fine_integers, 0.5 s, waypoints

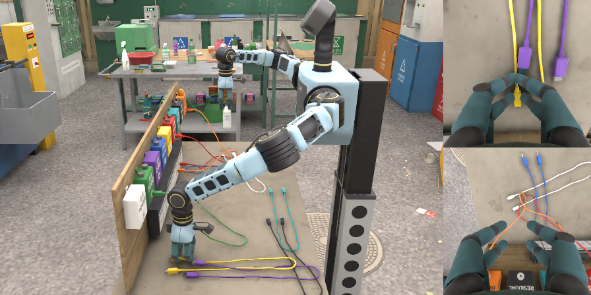R 402 -326 1117, 1 0 -100, -1 100 0, 31, tips 19 -24 131, 19 23 131, -19 23 131, -19 -24 131. L 501 414 866, 2 -1 -100, 9 100 0, 0, tips 18 2 130, 19 -7 131, -19 -10 130, -19 12 130. Base. Camera 333 1379 1657, 5 -91 -40, -100 -5 -1
40187,-32557,111671,-105,31288,-12,3056,1862,-2355,13121,1857,2322,13082,-1857,2318,13107,-1857,-2372,13085,50125,41448,86557,1445,31187,-72,0,1831,195,13022,1857,-688,13099,-1857,-999,13032,-1857,1167,13041,0,0,0

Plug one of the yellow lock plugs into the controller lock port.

40183,-32515,111693,-104,31286,-3,3124,1862,-2441,13102,1857,2364,13091,-1857,2304,13111,-1857,-2337,13078,50032,41540,90505,1445,31159,-67,0,1835,-3289,9944,1857,4110,7905,-1857,3755,8160,-1857,-3603,8267,-2,5,5
